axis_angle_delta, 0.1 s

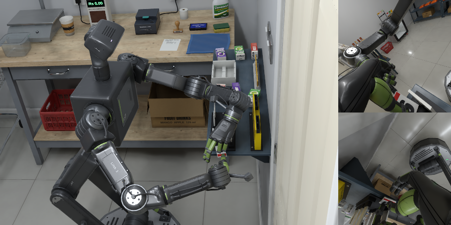R 502 -108 3, -11 99 0, -9 -1 -100, 22, tips 15 28 124, 24 65 125, 6 65 125, -10 41 66, -21 40 60. L 467 -94 31, -19 -14 -97, 37 91 -20, 96, tips 16 9 122, 23 -104 125, 6 -106 125, -10 -40 66, -22 -39 59. Base. Camera 707 -1403 1188, -24 78 -58, 97 22 -10

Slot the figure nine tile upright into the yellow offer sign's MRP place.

right position: -0.5 1.0 0.5; rotation: -0.94 0.03 -0.34 1.1; gripper: 2.2; index: 0.0 0.0 0.0; middle: 0.0 0.0 0.0; ring: 0.0 0.0 0.0; little: 0.0 0.0 0.0
left position: -0.1 -0.1 -0.2; rotation: -0.75 0.66 -0.01 0.6; thumb: 0.0 -0.2 0.0; index: 0.0 -0.2 0.0; middle: 0.0 -0.1 0.0; ring: 0.0 0.0 0.0; little: 0.0 0.0 0.0
